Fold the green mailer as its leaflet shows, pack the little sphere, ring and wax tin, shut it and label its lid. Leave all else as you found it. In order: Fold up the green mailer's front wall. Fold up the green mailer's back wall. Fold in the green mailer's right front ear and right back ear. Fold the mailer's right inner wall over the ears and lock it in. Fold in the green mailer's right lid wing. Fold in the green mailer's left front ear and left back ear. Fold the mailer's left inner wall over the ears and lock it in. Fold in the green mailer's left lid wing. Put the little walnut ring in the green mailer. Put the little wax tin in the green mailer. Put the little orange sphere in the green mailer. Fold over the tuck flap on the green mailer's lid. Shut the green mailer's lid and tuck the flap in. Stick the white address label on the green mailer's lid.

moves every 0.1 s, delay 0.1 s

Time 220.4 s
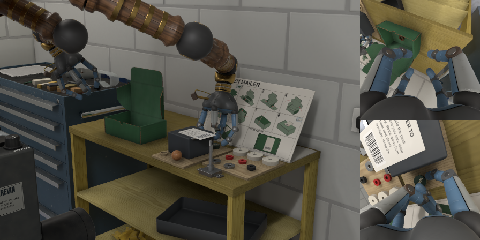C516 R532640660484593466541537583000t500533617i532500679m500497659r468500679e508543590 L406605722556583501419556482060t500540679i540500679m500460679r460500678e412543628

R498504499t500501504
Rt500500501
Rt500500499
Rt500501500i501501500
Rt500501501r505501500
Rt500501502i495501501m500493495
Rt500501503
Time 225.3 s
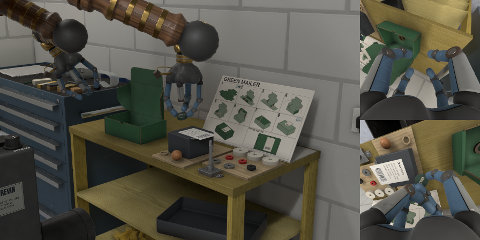C516 R502614665500600497528503596000t500533618i533501681m499497659r481499679e510541564 L406605722556583501419556482060t500540679i540500679m500460679r460500678e412543628

R471501499508493498500
R463501501511491498500
R454500503513489497500
R454500508511490497500e493511493
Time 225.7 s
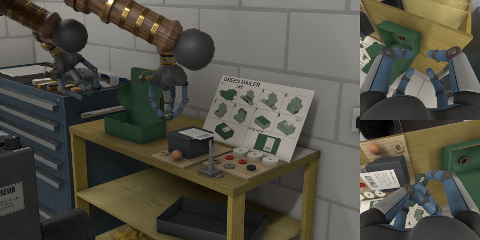C516 R488614666503599511516489598000t500533617i533501681m499497659r481499679e506546556 L406605722556583501419556482060t500540679i540500679m500460679r460500678e412543628

R458500515508493498500e497510509
R462502526505497498500e498513527
R465503533503499498500e498514540
R471503532502500499500e497511540
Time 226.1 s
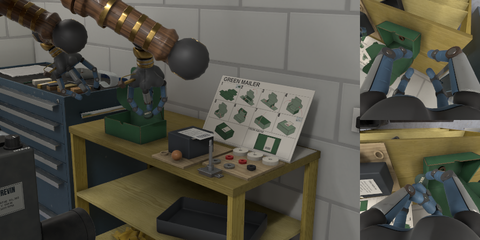C516 R470614673505597524505475597000t500533618i533501681m499497659r481499679e503552559 L406605722556583501419556482060t500540679i540500679m500460679r460500678e412543628

R476503525e497508533
R478503522501501499500
R478504523
R474507529501501499500
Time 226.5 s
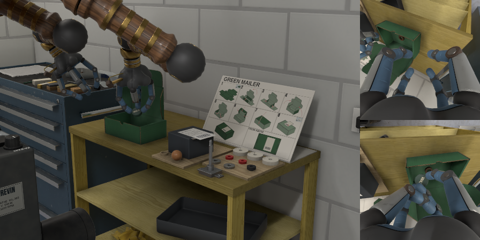C516 R459615685507596526505474596000t500533617i533501681m499497659r481499679e502556575 L406605722556583501419556482060t500540679i540500679m500460679r460500678e412543628

R470510535502501499500
R473513532502501500500e488509536
R482515523502502500500e491507522
R495519515503502501500e493508506
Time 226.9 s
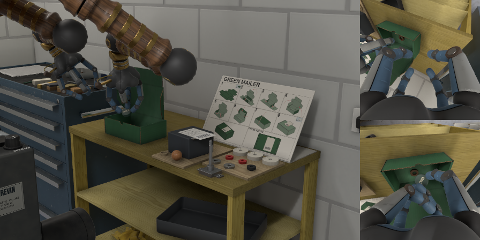C516 R448619699508596527507473596000t500533618i533501681m499497659r481499679e497561592 L406605722556583501419556482060t500540679i540500679m500460679r460500678e412543628

R504523511504501503500e495508495
R509524510504501503500
R509524510504501502500
R507524510502501502500
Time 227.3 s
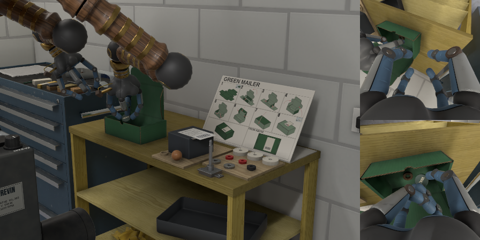C516 R449628705506595530510469595000t500533617i533501681m499497659r481499679e494565592 L406605722556583501419556482060t500540679i540500679m500460679r460500678e412543628

R505522510500501502500
R502518509498500502500
R501515507496500501500
R500510505493500500500
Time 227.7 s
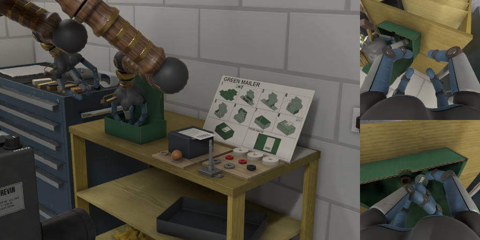C516 R451638710503595530512470595000t500533617i533501681m499497659r481499679e491568593 L406605722556583501419556482060t500540679i540500679m500460679r460500678e412543628

R499506503492500500500
R498503502495500499500
hold
hold
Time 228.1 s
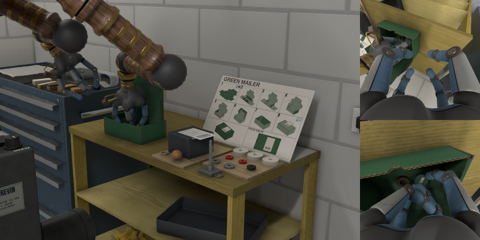C516 R451641711503598521512479597000t500533618i533502681m499497659r481499679e490567601 L406605722556583501419556482060t500540679i540500679m500460679r460500678e412543628

hold
hold
R499501500
R499502500
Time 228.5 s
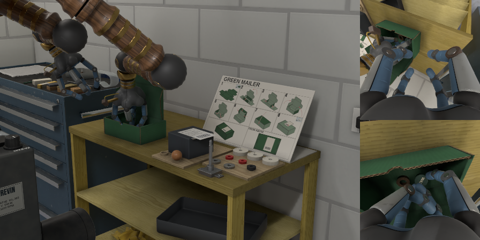C516 R451641711503598521512479597000t500533617i533502681m499497659r481499679e490567601 L406605722556583501419556482060t500540679i540500679m500460679r460500678e412543628

R499502500
hold
hold
Ri505497499r495500500
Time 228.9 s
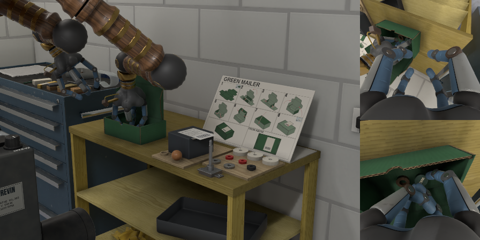C516 R452641711503598521512479597000t500533618i533502681m499497659r481499679e490567601 L406605722556583501419556482060t500540679i540500679m500460679r460500678e412543628

Rt500501501i505495499
R499501500t500501502i505494499m501493495
Rt500501503i501499499r495500500
Rt500501504i498502499r495500500
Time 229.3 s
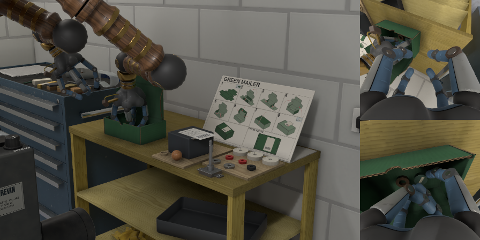C516 R452641711503598521512479597000t500533617i537497680m499497659r477499679e490567601 L406605722556583501419556482060t500540679i540500679m500460679r460500678e412543628

Ri497503499r495501500
Rr495501500
Rt500501500r495501500
Ri499501500r496500500
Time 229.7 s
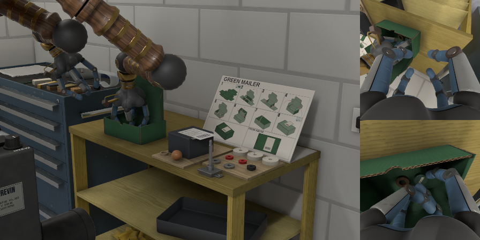C516 R452641711503598521512479597000t500533618i536499679m500497659r472500679e490567601 L406605722556583501419556482060t500540679i540500679m500460679r460500678e412543628

hold
Rt500501501
Rt500501502
R499499498501500500500t500501503
R498493493505500500500e505499485
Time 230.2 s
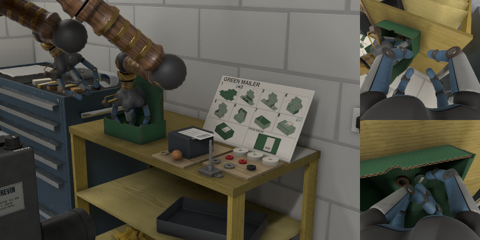C516 R452641711503598521512479597000t500533617i535500679m500496659r468500679e490567601 L406605722556583501419556482060t500540679i540500679m500460679r460500678e412543628

R496485488510500500500t500501505e507500472
R493474484508499498500t500501504
R489467481503498497500t500501501
R487462481498498496500t500501500m500493495
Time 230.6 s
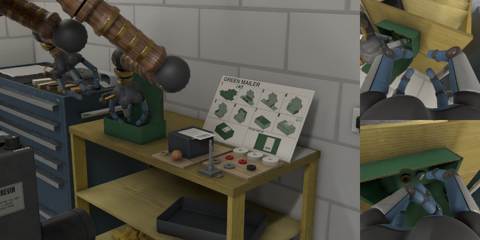C516 R450632706504595531510468594000t500533618i535500679m500497659r468500679e492567591 L406605722556583501419556483060t500540679i540500679m500460679r460500678e412543628

R490462480496498495500
R503471477495497497500t500501501
R519482471496498500500t500501502e517482478
R532488463497498501500t500501503e518481459
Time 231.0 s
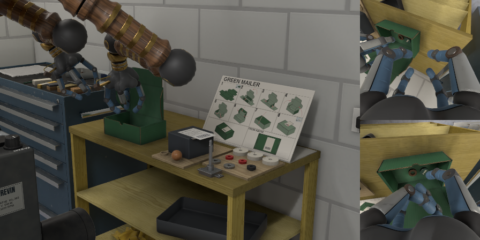C516 R450618696508596528506472596000t500533617i535500679m499497659r468500679e497562590 L406605722557582501419556482060t500540679i540500679m500460679r460500678e412543628

R539491456498498502500e515480447
R541493452498499502500t500501505e511480440
R540496451t500501504e506481439
R537499451499501500500t500500501e501482439
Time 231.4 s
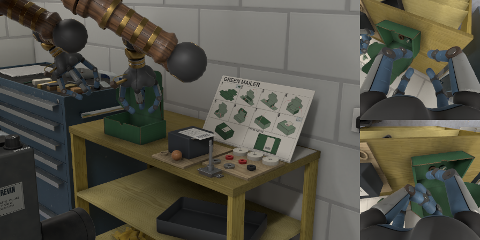C516 R467614677505596526504474596000t500533618i535500679m499497660r468500679e503554567 L406605722556583501419556483060t500540679i540500679m500460679r460500678e412543628

R532501451500503500500t500501500e497480439
R528503448501506500500t500501500e497469437
R526505445503509500500t500501501e489469433
R524506444504511500500t500501502e485464433
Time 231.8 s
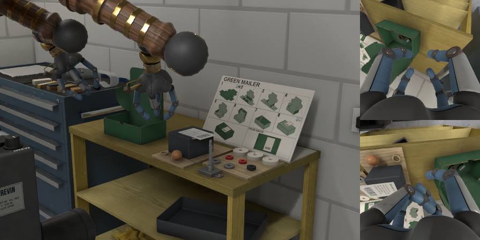C516 R481615654507596527511472595000t500533617i535500679m499497659r468500679e501545538 L406605722556583501419556482060t500540679i540500679m500460679r460500678e412543628

R521507443505512500500t500501503e487449438
R519509444505513500500m501493495e487443445
R517511448505513500500t500501505e478459450
R513512458505510500500t500501504e477472461
